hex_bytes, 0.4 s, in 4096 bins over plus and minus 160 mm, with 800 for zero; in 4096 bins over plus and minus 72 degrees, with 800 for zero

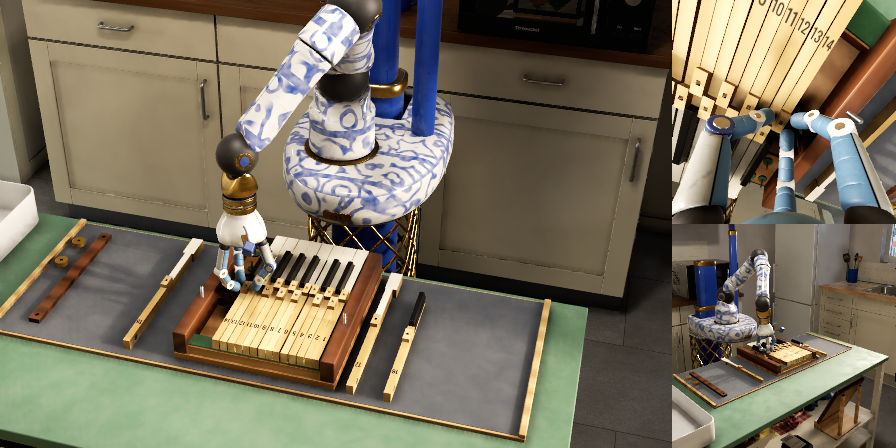R -161 1115 1496, 1 99 -12, -96 4 29, 19, tips 0 -21 146, 12 11 144, -11 11 143. Base. Camera 1197, 0 55 83, 100 -1 0

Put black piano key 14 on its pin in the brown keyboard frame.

80580B7A3800800800C5380080180C8237FB80F7B17FA81F800800800
